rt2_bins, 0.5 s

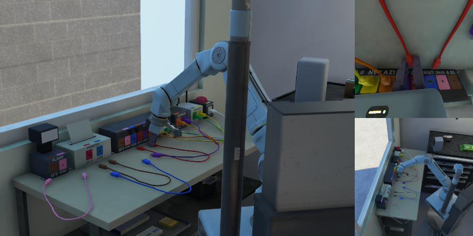R 590 303 14, 12 23 -97, -88 47 0, 12. Base. Camera -1134 526 651, 94 -17 -29, -18 -98 1

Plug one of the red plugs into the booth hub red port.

0 127 126 144 128 128 119 254 128 128 128
